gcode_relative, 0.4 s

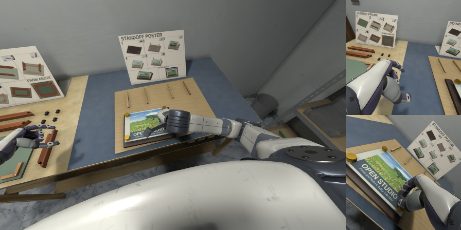R 398 -49 73, 1 0 -100, 98 18 1, 10, tips 16 34 125, 24 59 126, 6 58 125, -10 40 66, -21 40 59. L 428 402 149, 28 -58 -77, -90 -44 0, 38, tips 11 -9 124, 21 -88 125, 5 -36 72, -9 -34 63, -20 -35 59. Base. Head -15 56. Camera 119 -17 584, 54 -15 -83, -26 -97 0

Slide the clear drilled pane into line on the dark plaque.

T1 G91 G1 X-1.0 Y-1.5 Z11.9 A-0.1 B0.3 C0.2 S18.6
T2 G91 G1 X0.0 Y0.0 Z0.0 A0.0 B0.0 C0.0 S37.2
